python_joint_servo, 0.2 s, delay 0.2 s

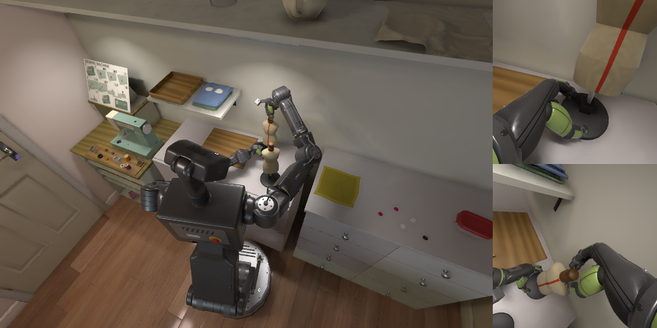R joints 86 31 -55 73 67 -85 13, 625 -174 320, -1 -1 -100, 92 39 -1, 28, tips 16 25 125, 24 65 125, 7 71 126, -10 41 56, -22 42 51. L joints 47 -1 -65 60 1 -35 105, 616 -146 27, 25 -69 -68, -96 -26 -9, 66, tips 15 -6 124, 24 -87 125, 6 -88 125, -10 -40 66, -21 -39 60. Torso joints 475. Base. Camera -318 -268 1147, 58 16 -80, 17 -98 -7
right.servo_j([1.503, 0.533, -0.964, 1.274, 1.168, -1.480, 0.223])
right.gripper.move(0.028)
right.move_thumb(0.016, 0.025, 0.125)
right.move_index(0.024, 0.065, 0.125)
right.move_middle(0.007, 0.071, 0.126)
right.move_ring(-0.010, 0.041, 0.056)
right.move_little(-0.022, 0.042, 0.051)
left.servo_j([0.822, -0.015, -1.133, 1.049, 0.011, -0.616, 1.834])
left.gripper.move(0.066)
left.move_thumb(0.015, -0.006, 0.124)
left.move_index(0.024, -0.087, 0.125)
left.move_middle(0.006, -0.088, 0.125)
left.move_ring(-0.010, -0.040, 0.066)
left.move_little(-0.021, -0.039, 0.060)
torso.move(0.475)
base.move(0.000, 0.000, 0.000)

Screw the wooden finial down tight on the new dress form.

right.servo_j([1.558, 0.403, -0.866, 0.809, 1.522, -1.612, -0.767])
right.gripper.move(0.030)
right.move_thumb(0.015, 0.024, 0.125)
right.move_index(0.023, 0.069, 0.125)
right.move_middle(0.007, 0.070, 0.125)
right.move_ring(-0.010, 0.040, 0.064)
right.move_little(-0.021, 0.039, 0.058)
left.servo_j([0.817, -0.027, -1.137, 1.016, -0.002, -0.602, 1.838])
left.gripper.move(0.051)
left.move_thumb(0.009, -0.014, 0.123)
left.move_middle(0.005, -0.086, 0.125)
